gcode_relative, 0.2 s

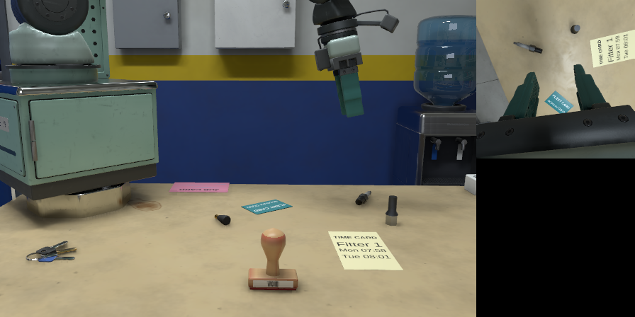R 394 343 195, 19 11 -98, 67 -74 5, 50. Camera 852 -366 282, -71 67 -21, 68 73 0

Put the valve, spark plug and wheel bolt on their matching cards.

G91 G1 X21.7 Y-0.9 Z-22.3 A3.0 B-2.7 C-6.0 S50.5
